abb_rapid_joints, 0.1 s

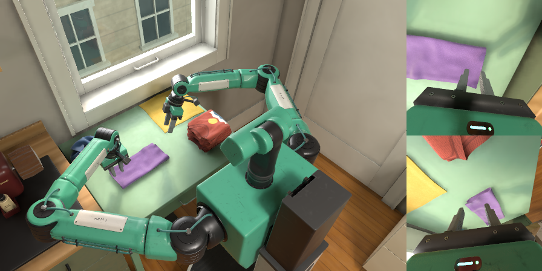R joints 93 33 -89 95 103 -72 -10, 609 -52 882, -1 37 -93, -94 31 13, 49. L joints 96 46 -101 102 -88 82 -122, 588 231 815, 0 0 -100, -3 100 0, 26. Torso joints 489. Base. Camera -249 470 1912, 51 -44 -74, -64 -77 1
T_ROB_R: MoveAbsJ [92.7,32.7,-89.5,95.2,103.0,-72.3,-9.5], vmax, fine, tool0;
T_ROB_R: g_MoveTo 49.2;
T_ROB_L: MoveAbsJ [95.7,45.7,-101.0,102.2,-87.6,82.4,-122.3], vmax, fine, tool0;
T_ROB_L: g_MoveTo 26.2;
Set_torso [488.8];
Set_base [0.0,0.0,0.0];

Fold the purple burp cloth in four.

T_ROB_L: MoveAbsJ [95.4,45.6,-101.1,102.0,-87.8,82.2,-122.3], vmax, fine, tool0;
Set_base [0.2,-0.1,0.0];
